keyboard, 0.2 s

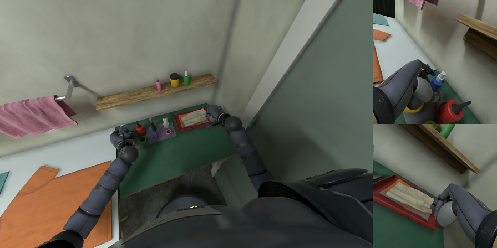R 126 575 479, -19 91 36, -27 -41 87, 0, tips 21 44 80, 18 48 124, 6 44 74, -10 40 66, -23 39 59. L -340 579 377, 1 53 85, 100 -1 0, 32, tips 15 -14 125, 15 -79 126, 7 -43 74, -10 -40 66, -21 -39 59. Base. Camera 652, 0 81 59, 100 0 0

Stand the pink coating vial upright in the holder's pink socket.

L> r5 s18
